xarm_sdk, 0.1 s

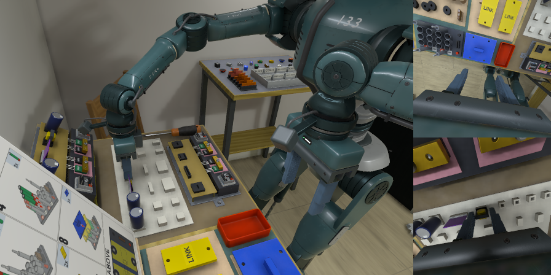R 584 -74 35, 1 -1 -100, -1 -100 1, 33. L 329 274 216, 0 0 -100, 1 -100 0, 62. Base. Camera 609 520 534, -32 -76 -56, -94 35 6
right.set_servo_cartesian([584.4, -74.1, 35.4, 179.6, -0.3, -0.3])
right.set_gripper_position(257)
left.set_servo_cartesian([329.2, 274.3, 216.1, -180.0, 0.1, 0.3])
left.set_gripper_position(481)
base.move(0.0, 0.0, 0.0)

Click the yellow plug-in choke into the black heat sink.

right.set_servo_cartesian([584.4, -74.3, 35.6, 179.6, -0.3, -0.3])
right.set_gripper_position(141)
left.set_servo_cartesian([329.3, 274.3, 216.0, -179.9, 0.2, 0.3])
base.move(-0.2, -0.1, 0.0)
